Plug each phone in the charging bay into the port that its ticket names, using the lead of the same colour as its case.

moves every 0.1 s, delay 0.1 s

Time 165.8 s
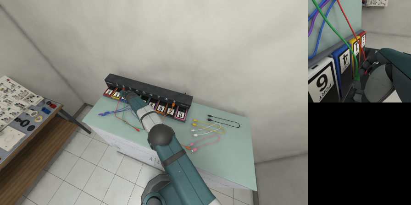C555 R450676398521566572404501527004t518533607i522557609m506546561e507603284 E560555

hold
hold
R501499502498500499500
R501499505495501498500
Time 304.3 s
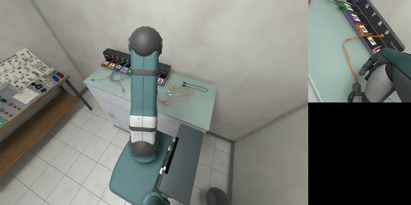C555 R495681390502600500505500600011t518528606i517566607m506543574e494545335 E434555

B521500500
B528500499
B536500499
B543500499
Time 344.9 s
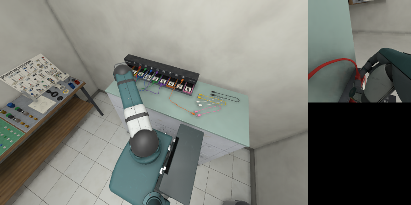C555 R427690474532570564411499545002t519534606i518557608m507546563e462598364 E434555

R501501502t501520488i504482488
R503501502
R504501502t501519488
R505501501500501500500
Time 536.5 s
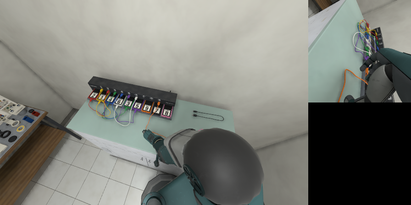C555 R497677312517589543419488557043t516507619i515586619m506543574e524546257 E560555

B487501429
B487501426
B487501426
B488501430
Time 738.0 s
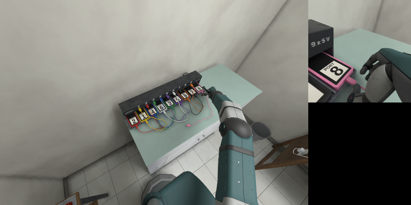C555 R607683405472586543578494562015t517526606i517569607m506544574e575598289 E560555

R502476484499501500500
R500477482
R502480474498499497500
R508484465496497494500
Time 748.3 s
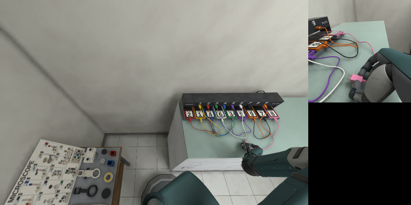C555 R651690303507570571600500491004t519533607i518560608m507544565e605570255 E560555

R500481500t500509495i502491495
R500488500m500501498
hold
hold
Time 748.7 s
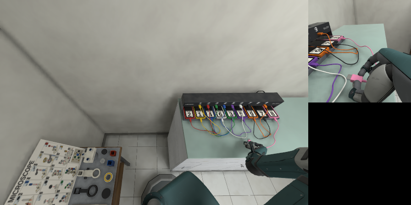C555 R651685303507570571600500491004t519533607i519560608m507545562e603565254 E560555

hold
hold
R508497510499499500500
R516494520499498500500
R524492530498497499500
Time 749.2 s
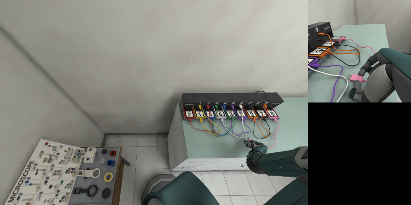C555 R654684308506570571600500492004t519533607i519560608m507545562e602565254 E560555

R529491535497496499500t500512494i502489494
R532489537496496499500t500510494i502490494
R532489537496496499500t500513493i502488493
R532488537497496499500t501514492i502486492
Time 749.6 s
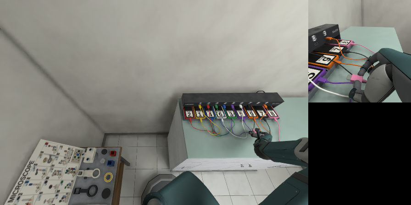C555 R667680323503574567600498498004t519533606i519560608m507545562e603568257 E560555

R532489537497497499500t501516491i502485491
R532489538497497499500t502518489i503483489
R532489538497496499500t502520488i504481488
R532489537497497498500
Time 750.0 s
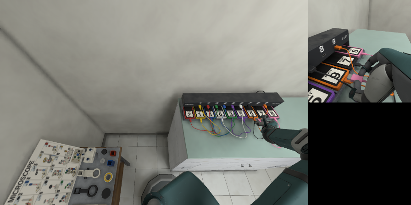C555 R680675340500577564600497504004t519533607i518560608m507545562e605576261 E560555

R530491535497497498500
R523496531498497499500
R515502527499498499500
R507507522500498499500
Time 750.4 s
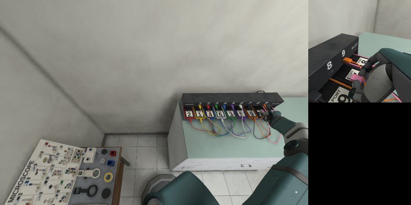C555 R689674353498579561600496508004t520533607i518559608m507545562e607588265 E560555

R502510518
R501509513501499500500t500519488i504483489m500501500
R501507509500499500500t500515491i503486492
R500503505t499511494i502490494m500501499
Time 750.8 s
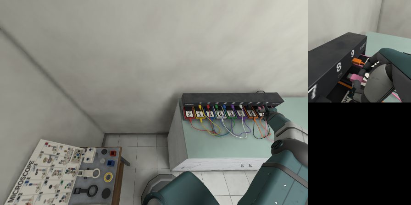C555 R690677359497579561599496510004t520533607i518559608m507545562e608596268 E560555

Rt499509495i502492495
hold
Rm500499501
hold
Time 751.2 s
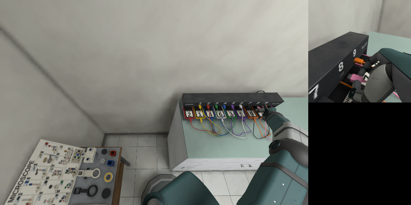C555 R690678360497579561599496510005t519533607i519560608m507545562e608597268 E560555

R500500502501501501500
R500500505501502503500
R499500507501502503500
R499500507
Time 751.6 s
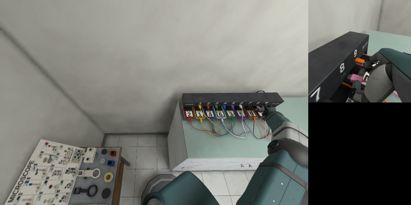C555 R690678362495578562600499509004t519533607i519560608m507545562e608599269 E560555

R500500506500500500500
R500500504
R500500504500500500500
R500500504
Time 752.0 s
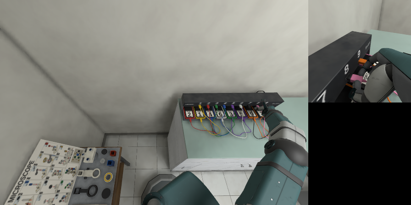C555 R690678364495578562600500509004t519533607i519560608m507545562e607601270 E560555

R500500503
R500500502t501511494i502489494
Rt502513493i502487493
Rt502515492i502485491
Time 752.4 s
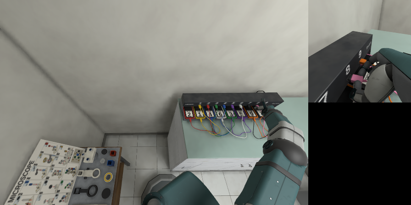C555 R690678365494578562600500509004t518533606i520560608m507545562e607602270 E560555

Rt502517491i502484490
Rt503519489i503482488
Rt503520488i504481488
hold
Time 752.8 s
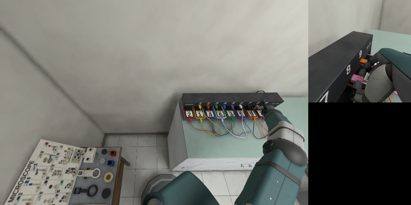C555 R690678365494578562600500509004t518533606i518560608m507545562e607602270 E560555

R499500501500500500500i504482488
R498500501
R497500502500499500500
R497500502
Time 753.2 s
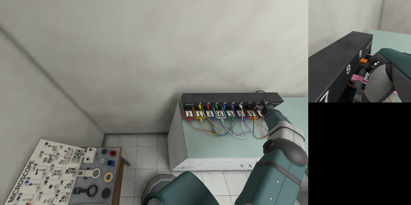C555 R689678365494578563600500509004t518533606i518560608m507545562e607601270 E560555

R497500504t503519489
R497500506
R497500508
R498500508500499500500
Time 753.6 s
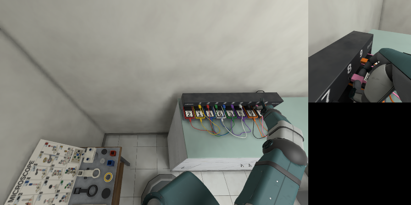C555 R689678366494578563600500510004t519533607i518560607m507545562e607602271 E560555

R498500509
R498499509
R498500509
R498500508
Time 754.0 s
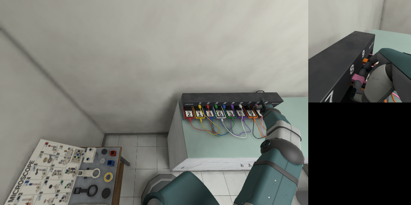C555 R688678367494578563599500510004t518533606i518560607m507545562e607604271 E560555

R498500507499499499500
hold
hold
R499500503500500500500
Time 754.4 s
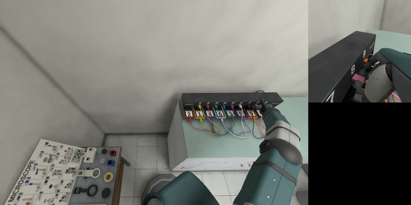C555 R689678368494578562599500511004t518533606i518560607m507545562e607605272 E560555

R499500500t501515492i503486492
Rt500505498i501495498
R498500501t500499500i500501500
Rt500496500i500503500
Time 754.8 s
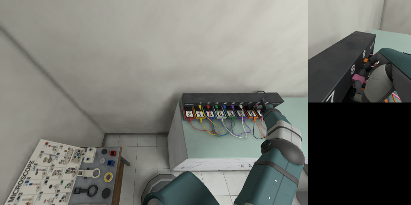C555 R689678367494578562599500510004t518533606i518561608m507545562e607603271 E560555

Rt500494500i500504499
Rt500496500
R501500499
Ri500501500
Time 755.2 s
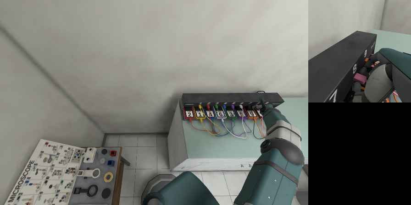C555 R688678367494578562599500511011t518528606i518565607m507545562e607603271 E560555

R501499498m500499503
R500495495500500500500m500499507
R499489491500501500500i499501501m500499508
R499483487m500500506
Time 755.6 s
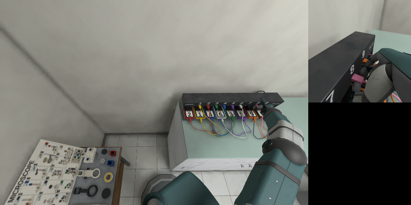C555 R688676365494578562600500510011t518528606i518565607m507543569e607599270 E560555

R499480483500502500500m500500505
R494478478
R486478472t498494501i499506500
R474481465499501500500t497485506i498517507
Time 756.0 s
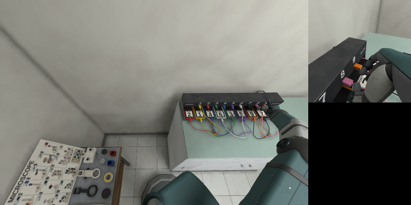C555 R686667356496578563600499508014t518527606i517568608m507543574e605583265 E560555

R464486460t498482513i498524517
R459489458t499479516i499520515
R457490457t501486511
R457490457500501501500t501492505
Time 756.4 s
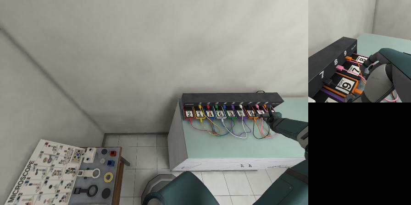C555 R670661338497578562600499507051t516503623i515593625m507543574e597562257 E560555

R457489457t500498501
R457489458t500499500
R457490458t499499500
R458490458499500501500
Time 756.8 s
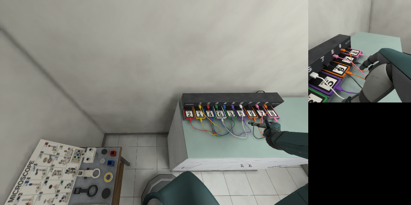C555 R652657319497578563600499506053t516501624i515593625m507543574e587547247 E560555

R459490459
R466492466
R475495476
R487498489500500501500
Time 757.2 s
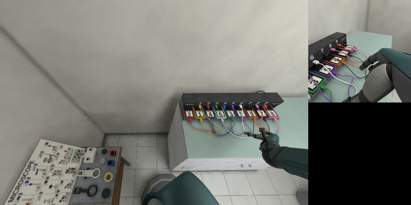C555 R638653305498578563600499505053t515500625i515593625m507543574e578539238 E560555

R495499497
R499500501
hold
hold
hold
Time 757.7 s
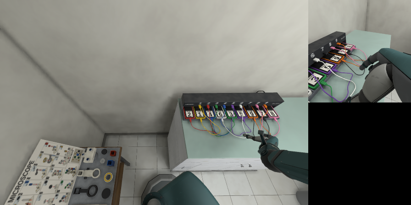C555 R637653304497578563600500505053t515500625i515593625m507543574e577538237 E560555

R498503514500497500500t500505498i500491493
R496508530500495500500t500510491i500488486
R495513544500493500500t500512485i501488483
R493515554501492500500t500510485i501490489
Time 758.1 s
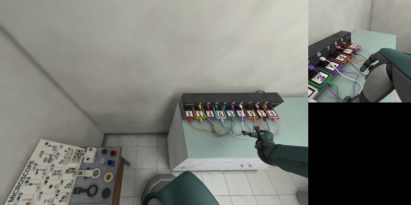C555 R635656315493578562599500511036t515511616i516580612m507543574e579542243 E560555

R491515558501492500500t501511490i501490496
R491515558501492500500t502511495i501494499
R491516558501493500500t501509498i500495500
R491516557502493500500t500502500i500497500
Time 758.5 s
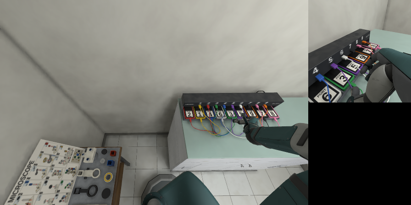C555 R632663339485577562597500523019t517523606i517570608m507543574e583552257 E560555

R492516553501494500500
R493516547501495500500t500499500i500499500
R496516533501497500500i500498499
R498517521501498500500t500505498i501494498m500500498
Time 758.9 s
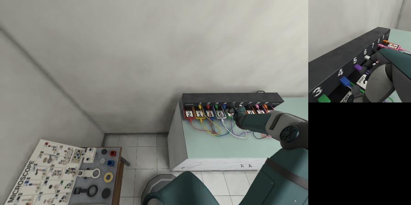C555 R629670358480577561595500530017t517523607i517568607m507543574e584563268 E560555

R500517514t500502499i500498499m499500500
R500517512t501506499i501496499m500500498
R500515509500499500500t500500501i499503501m500500502
R500511506t501503501i500497502
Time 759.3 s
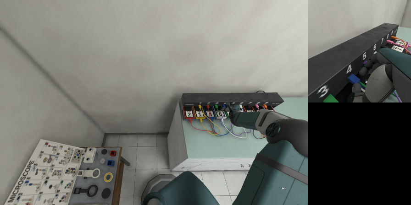C555 R629677364479577561595500532011t517528606i518564606m506543573e585570273 E560555

Rt500503501
R500501500i500495500
Rt500499500i501494500
Ri501495500
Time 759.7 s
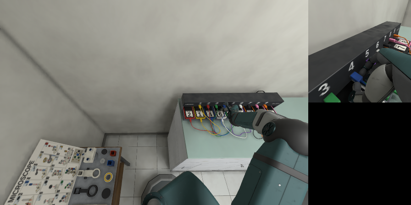C555 R629678365479577561595500532008t517530607i518561608m506543574e585571274 E560555

Rt501503498i501496498m500500499
Rt501513495i502491494m500500497
Rt502519491i503485489
Rt502518491i504482488m500500497
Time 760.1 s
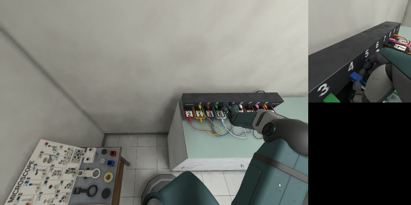C555 R629678365479577561595500532005t518533605i518561609m506543572e585571274 E560555

R500500501t502518492i504480487m500500497
Rt502518491m500500497
R499500502m500500497
R499500503m500500497
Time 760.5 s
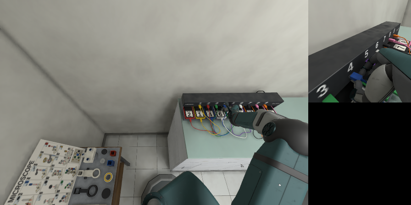C555 R629678365479577561595500532003t517534605i518561609m506543568e585571274 E560555

R499500505
R499500506m500500497
R499500507
R498500508
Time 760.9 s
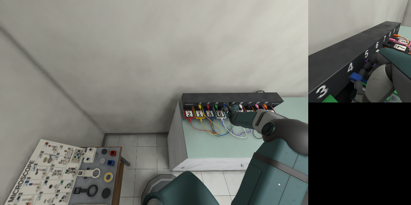C555 R629678366479576561595501532003t516534605i518560608m507543565e586572275 E560555

R498500508m500501498
hold
R498500508
R498500508500499499500
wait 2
R497499505
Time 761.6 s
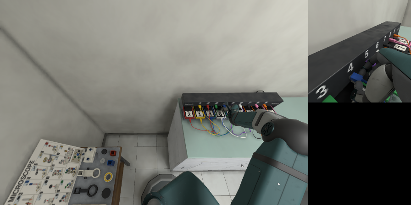C555 R629679366479576561595500532004t516534605i518560608m507544563e585572275 E560555

R497499501500500500500t503514493i503485491
R498500501t501505498i501494497
Rt500499500i500501500
Rt499496502i499503500
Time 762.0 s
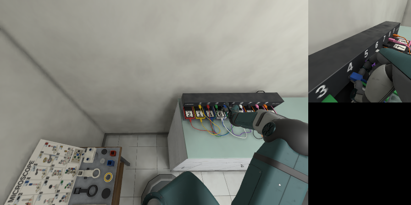C555 R629678365479576561595500532004t516534605i518561609m507544563e586571274 E560555

Rt499494501i499504499
Rt499495501
Rt500499499i500503500m500500501
R500499499t501500500m500499505
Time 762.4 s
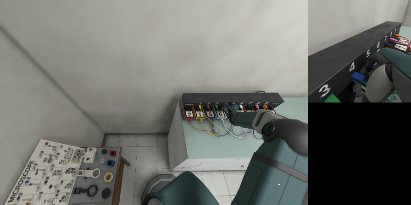C555 R629678365479576561595500532012t515528606i517565608m507544563e585572274 E560555

R500499499t501498500i499503500m500498507
R500496496m500499507
R500491492500501500500t501498500i500501499m500500506
R500486488
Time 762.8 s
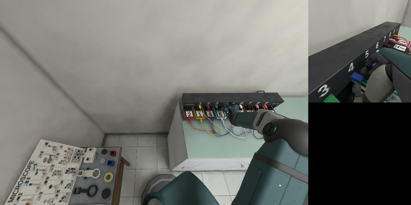C555 R629677363479576561595500531014t516526606i517568608m507543572e585569273 E560555

R501483486500501500500
R503481485500502500500m500501501
R508481487500502500500
R527488493499504500500
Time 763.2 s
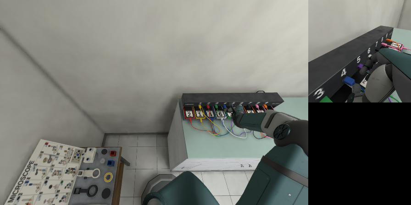C555 R631669358481576562596500529015t517526606i517568607m507544574e584562268 E560555

R543498501499506500500
R535509508
R518516512
R505518513
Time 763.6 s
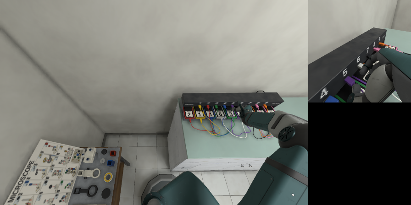C555 R643671360484577562597501524015t517526606i517568607m507544574e589569269 E560555

R501518512501499500500
R501515509
R501511506500499500500
R500505503
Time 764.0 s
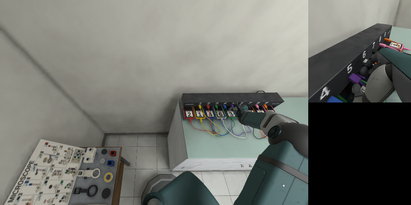C555 R644678365483577562597501525015t517526606i517568607m507544574e591575273 E560555

hold
hold
Rt500505500i500496500
hold
R500500500i500496500
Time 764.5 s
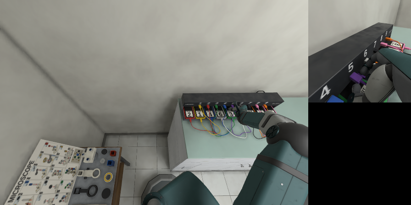C555 R644678365483577562597500525012t517528606i517566607m507544574e591576273 E560555

Rt500497500i500496500
Ri500496500
Ri500495500
Ri500495500
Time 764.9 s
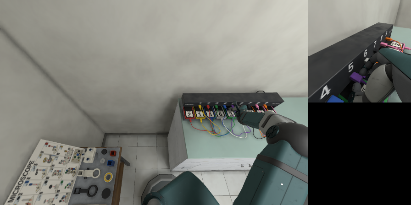C555 R644678365483577562597500525011t517527606i518561608m507544574e591576273 E560555

Ri500500501
Rt501505499i501497498m500500499
Rt501512496i502491494m500500497
Rt502518492i503484489
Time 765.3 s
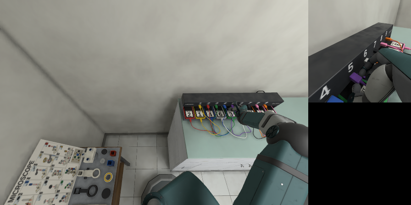C555 R644678365483577562597500525008t517529606i518559608m507544573e591576273 E560555

Rt502518492i504482489m500500497
Rt502517493i504480488m500500497
Ri504480487m500500497
R499500501t503516492m500500497
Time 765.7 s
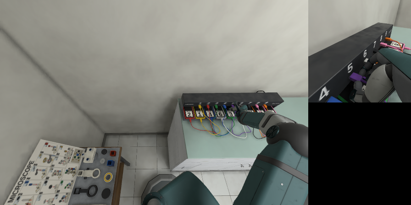C555 R644678365484577562597500525004t517533605i518559609m507544569e591576273 E560555

R499501502m500500497
R499501503
R499501504m500500497
R499501506
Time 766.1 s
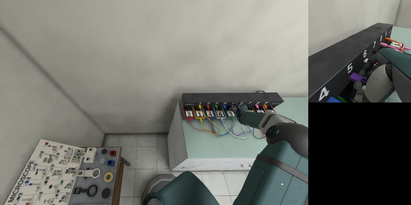C555 R644678365484577562597500525004t517533606i518559609m507544566e591576274 E560555

R499501507
R498500508m500501498
hold
R499500508500499499500
